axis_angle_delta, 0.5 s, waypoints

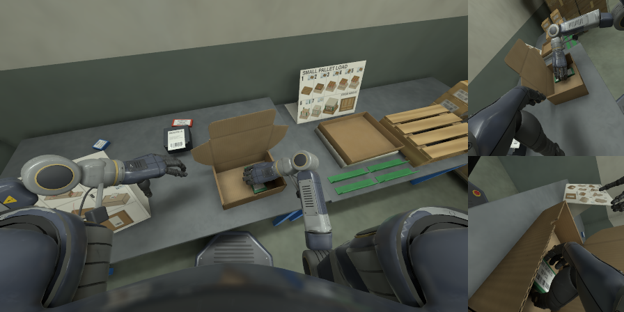R 389 -97 20, 39 13 -91, -30 95 1, 65, tips 16 8 124, 22 88 126, 4 87 125, -13 85 122, -28 86 110. L 289 205 202, 6 -8 -99, -57 82 -10, 96, tips 15 12 123, 21 -104 125, 4 -106 125, -13 -107 121, -28 -105 102. Base. Head 0 57. Camera 101 1 647, 54 0 -84, 0 -100 0

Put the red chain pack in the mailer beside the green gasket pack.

right position: 0.0 -0.1 10.5; rotation: -0.91 0.39 -0.11 0.2; gripper: 6.6; thumb: -0.1 -0.2 0.0; index: 0.0 -0.1 0.0; middle: 0.0 0.0 0.0; ring: 0.0 0.3 0.0; little: 0.1 0.3 -0.1
left position: 0.0 0.0 0.0; thumb: 0.0 0.0 0.0; index: 0.0 -0.2 -0.1; middle: 0.0 0.0 0.0; ring: 0.0 0.0 0.0; little: 0.0 0.0 0.0
base: 0.0 0.0 0.0
